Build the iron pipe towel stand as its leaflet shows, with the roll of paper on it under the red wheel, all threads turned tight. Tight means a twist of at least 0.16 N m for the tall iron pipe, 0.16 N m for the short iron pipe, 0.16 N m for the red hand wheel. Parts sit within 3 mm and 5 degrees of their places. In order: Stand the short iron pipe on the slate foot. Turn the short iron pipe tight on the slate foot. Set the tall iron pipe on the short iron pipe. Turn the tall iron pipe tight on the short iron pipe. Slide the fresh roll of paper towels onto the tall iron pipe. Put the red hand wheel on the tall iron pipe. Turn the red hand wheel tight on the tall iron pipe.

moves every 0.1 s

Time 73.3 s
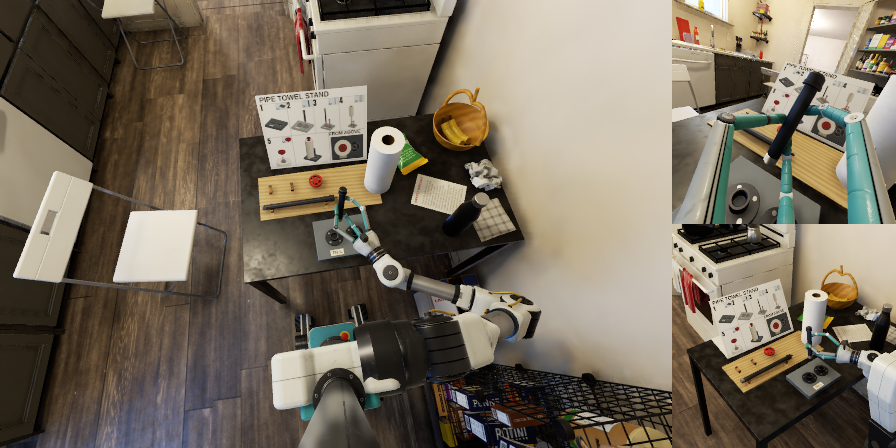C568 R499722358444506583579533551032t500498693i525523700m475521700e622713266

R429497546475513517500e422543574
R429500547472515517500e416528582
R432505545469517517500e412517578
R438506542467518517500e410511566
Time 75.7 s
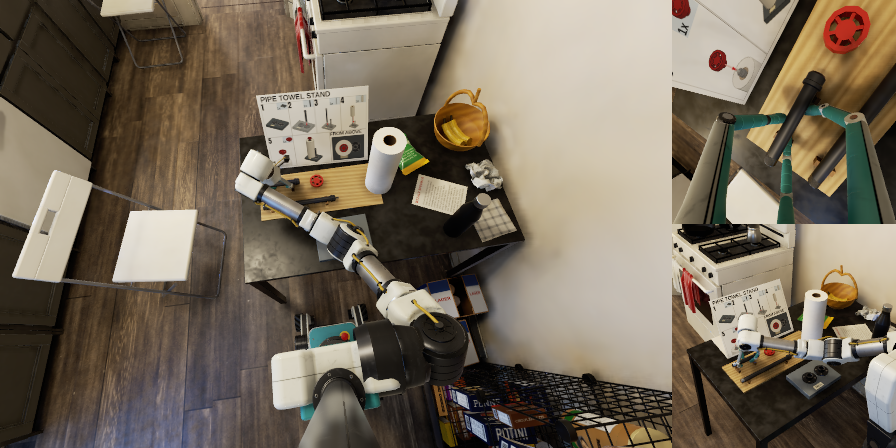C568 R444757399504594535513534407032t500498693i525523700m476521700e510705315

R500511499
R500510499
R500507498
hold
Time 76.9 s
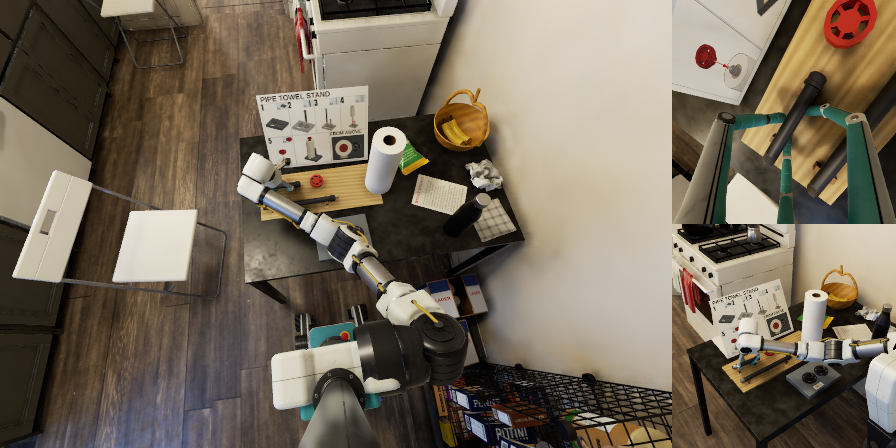C568 R444761399504594534513534407033t500497694i526525700m477520699e510706315

R499483492t500498500i502500500m497502500
R500477488500500501500t500498499i503500500m496502500
R502475483500499503500t500499499m496501500
R505475479499498505500
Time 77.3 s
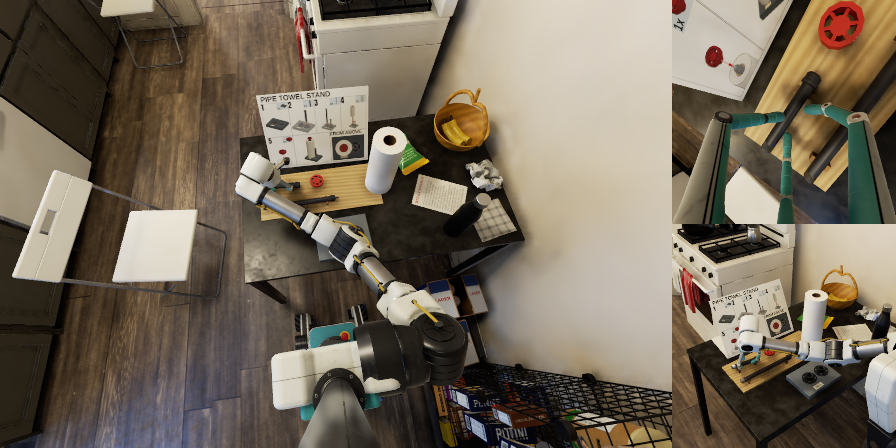C568 R444755396503594535513534407040t500494693i529525700m472522699e511708315

R507477476499497506500t500491503i500497500m499498500
R507479477499497505500t500483504i499494499m501496500
R506484482499497504500t500483505i498492499m502495500
R503490489t500489503i497493499m503495500
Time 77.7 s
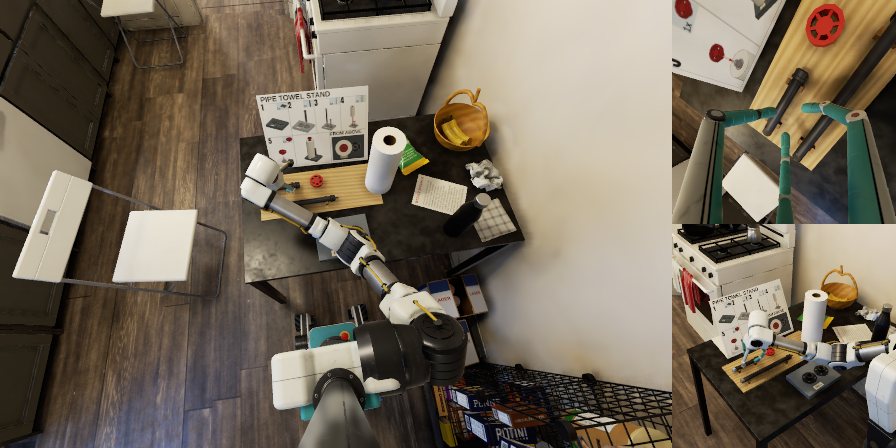C568 R446748389496594534514534407047t500478697i528520700m472518699e517713313

Rt500495502i496495500m503496500
Rt500497501m503497500
Ri498498500
hold
hold
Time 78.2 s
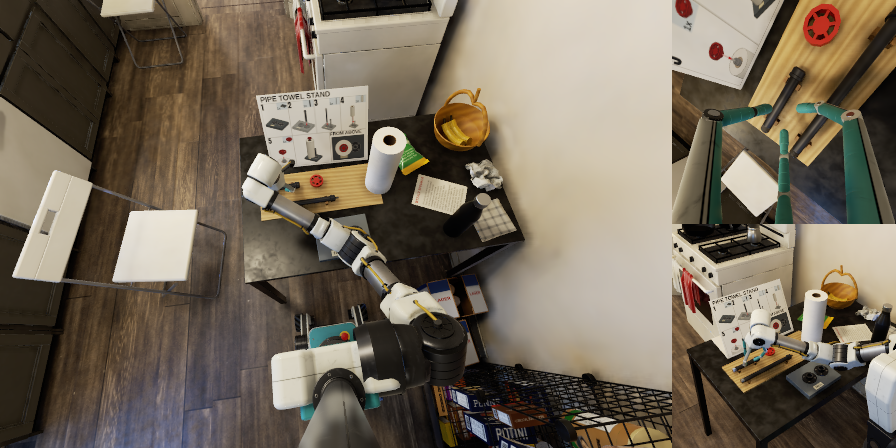C568 R446747388495594533515534407043t500473700i524514699m476514699e517714313

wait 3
R498509503
R497520507
R496529510
R496531511
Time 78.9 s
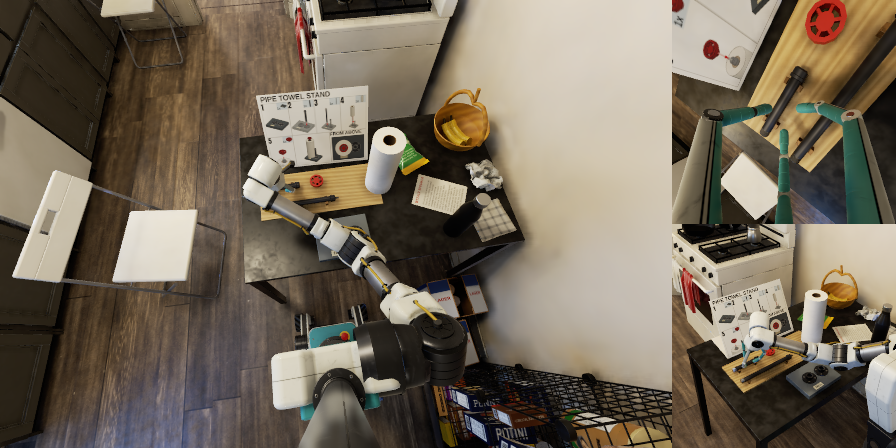C568 R446752390495594533515534407043t500473700i524514699m476514699e517714313

R497528511
R497524511
R498516510
R498508509
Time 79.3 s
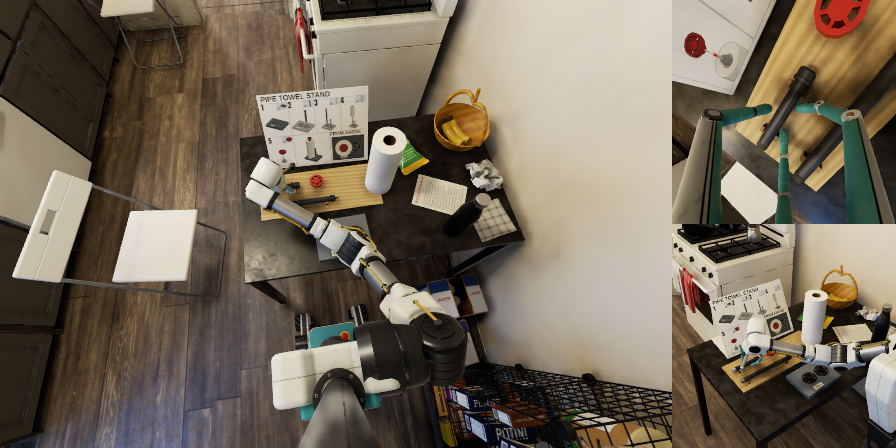C568 R445761394495594533515533407043t500473700i524514699m476514699e517713313

R498502506
hold
hold
hold
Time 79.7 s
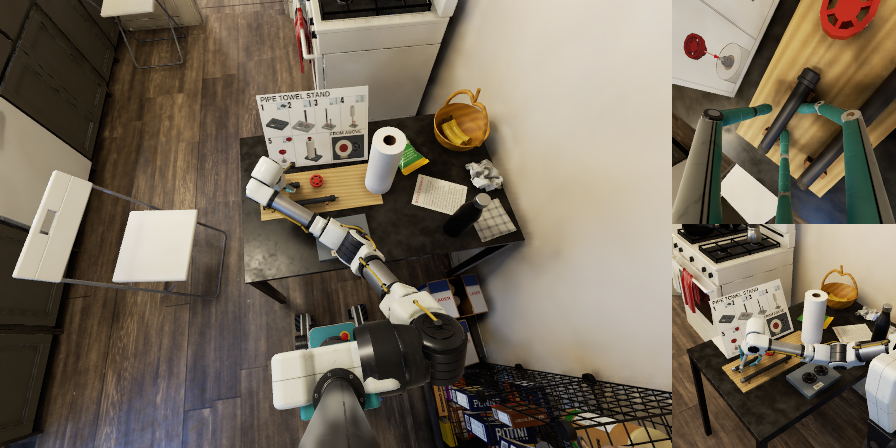C568 R444762396495594533515534407043t500473700i524515699m477515699e516713314

Rt500511500
Rt500518496
Rt500519495
Rt500519494
